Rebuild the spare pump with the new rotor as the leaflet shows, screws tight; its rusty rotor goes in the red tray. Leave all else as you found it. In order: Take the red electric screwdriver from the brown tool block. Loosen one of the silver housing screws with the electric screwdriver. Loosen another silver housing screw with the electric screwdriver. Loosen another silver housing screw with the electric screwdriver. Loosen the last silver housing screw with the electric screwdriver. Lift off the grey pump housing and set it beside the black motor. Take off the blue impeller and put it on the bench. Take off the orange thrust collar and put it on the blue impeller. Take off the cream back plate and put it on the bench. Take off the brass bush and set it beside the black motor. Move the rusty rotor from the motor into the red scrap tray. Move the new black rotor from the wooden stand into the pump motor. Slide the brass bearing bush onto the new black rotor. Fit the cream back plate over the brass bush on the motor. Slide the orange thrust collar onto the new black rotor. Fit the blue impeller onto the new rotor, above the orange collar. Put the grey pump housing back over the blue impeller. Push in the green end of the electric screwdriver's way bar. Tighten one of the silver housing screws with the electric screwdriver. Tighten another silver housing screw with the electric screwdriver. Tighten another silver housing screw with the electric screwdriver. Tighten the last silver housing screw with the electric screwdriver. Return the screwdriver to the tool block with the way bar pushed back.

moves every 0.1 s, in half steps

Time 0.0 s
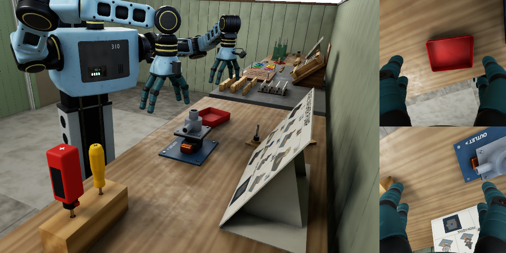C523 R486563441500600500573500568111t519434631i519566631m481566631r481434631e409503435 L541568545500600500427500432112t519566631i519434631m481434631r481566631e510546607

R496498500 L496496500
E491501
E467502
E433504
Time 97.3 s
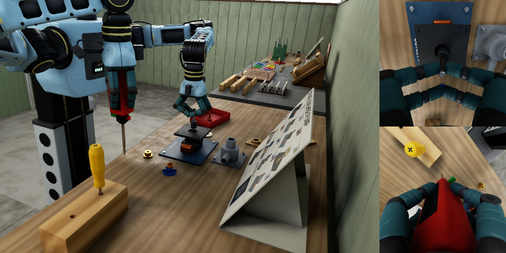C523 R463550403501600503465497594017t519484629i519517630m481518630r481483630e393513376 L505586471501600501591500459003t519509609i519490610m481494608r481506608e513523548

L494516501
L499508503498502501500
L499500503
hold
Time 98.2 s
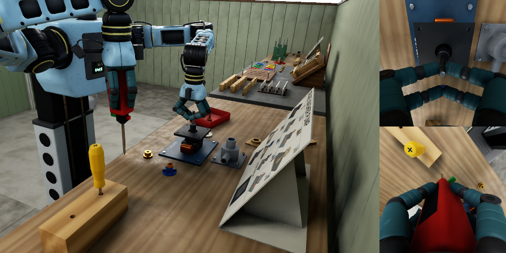C523 R463550403501600503465498594017t519484629i519517630m481518630r481483630e393513376 L505589471498600501591502459003t519509609i519490610m481494608r481506608e513525547

L499508503
L497508503
L497508503
L499510503502500499500
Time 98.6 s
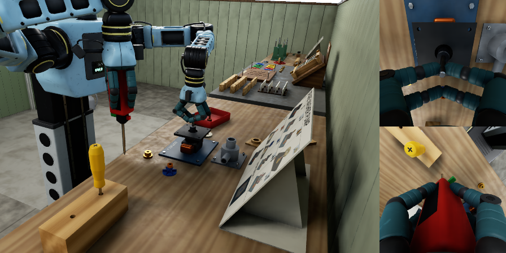C523 R463550403501600503465498594017t519484629i519517630m481518630r481483630e393513376 L505591471498600501591503459003t519509609i519490610m481494608r481506608e513526547

L499510503
L499510503
L500508504
L500508504
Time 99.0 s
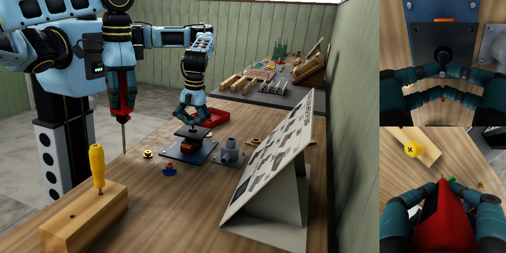C523 R463550403501600503465497594017t519484629i519517630m481518630r481483630e393513376 L505593471498600502591503459003t519509609i519490610m481494608r481506608e513527546

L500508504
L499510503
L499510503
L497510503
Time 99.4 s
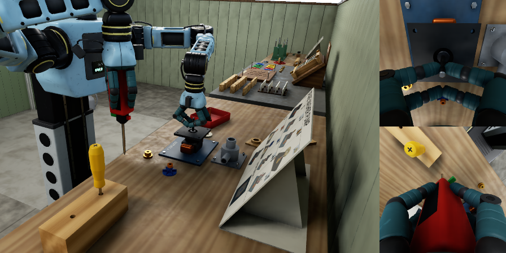C523 R463550403501600503465498594017t519484629i519517630m481518630r481483630e393513376 L505595471498600502591503459003t519509609i519490610m481494608r481506608e513528546

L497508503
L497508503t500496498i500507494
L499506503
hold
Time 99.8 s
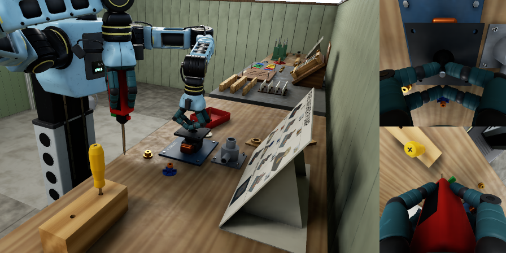C523 R463550403501600503465498594017t519484629i519517630m481518630r481483630e393513376 L505597471498600502591503459003t519509610i519490609m481494608r481506608e513529546

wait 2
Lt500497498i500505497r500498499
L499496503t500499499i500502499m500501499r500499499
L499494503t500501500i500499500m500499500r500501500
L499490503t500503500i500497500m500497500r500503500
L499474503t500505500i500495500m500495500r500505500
